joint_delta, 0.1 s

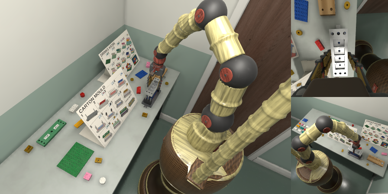R joints 29 10 44 94 0 32 51, 468 -245 143, 0 0 -100, -99 -16 0, 57. Torso joints 299. Base. Camera 99 542 993, 31 -58 -75, -81 -58 11

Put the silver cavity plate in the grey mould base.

R502510503493492490504490 B500500500
